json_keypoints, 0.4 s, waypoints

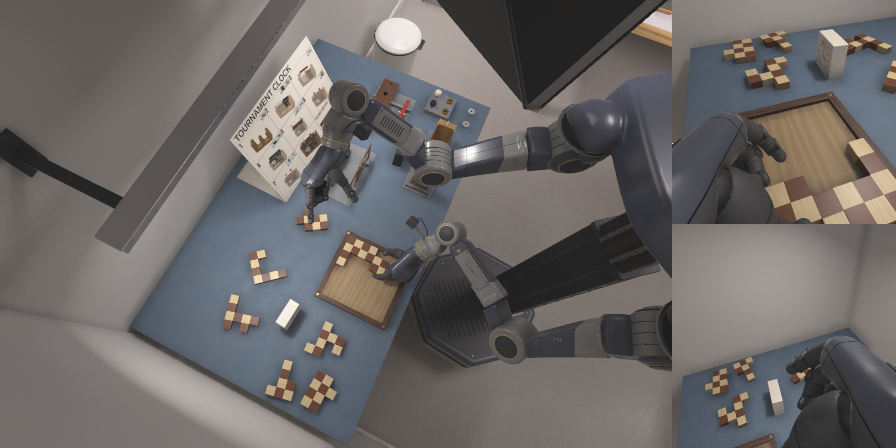R 625 -204 391, -17 62 -76, 96 26 0, 66, tips 15 -9 124, 15 100 125, 6 43 75, -10 40 66, -21 39 60. L 486 -129 59, 43 -36 -83, -63 -77 0, 39, tips 15 -10 124, 16 -83 125, 6 -44 74, -10 -40 66, -22 -40 59. Base. Camera 710 122 1208, -10 -33 -94, -97 22 2
{"right": {"points": [645.8, -278.8, 482.4, 584.0, -215.4, 390.8, 666.8, -192.8, 390.8], "thumb": [15.3, -9.2, 123.8], "index": [15.1, 100.1, 125.2], "middle": [5.9, 43.2, 74.7], "ring": [-9.8, 39.9, 66.2], "little": [-21.3, 38.6, 60.5]}, "left": {"points": [433.8, -86.1, 158.3, 467.0, -151.5, 59.0, 504.1, -106.2, 58.8], "thumb": [14.8, -9.9, 124.2], "index": [15.5, -83.4, 125.4], "middle": [6.4, -43.5, 74.1], "ring": [-10.1, -40.1, 65.9], "little": [-21.6, -39.5, 59.3]}, "base": [0.0, 0.0, 0.000]}

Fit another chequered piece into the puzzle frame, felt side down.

{"right": {"points": [624.1, -302.7, 481.4, 594.4, -224.5, 387.8, 667.8, -231.0, 388.0], "thumb": [15.4, -2.5, 125.3], "index": [15.1, 95.2, 126.7], "middle": [5.9, 43.2, 73.7], "ring": [-9.9, 41.0, 65.9], "little": [-21.3, 39.6, 59.9]}, "left": {"points": [446.2, -56.0, 223.2, 468.7, -127.7, 125.1, 513.5, -89.6, 125.1], "thumb": [14.9, -9.5, 124.2], "index": [15.5, -83.6, 125.4], "middle": [6.4, -43.4, 73.7], "ring": [-10.2, -40.0, 65.8], "little": [-21.0, -39.7, 58.8]}, "base": [-0.1, -0.2, 0.000]}
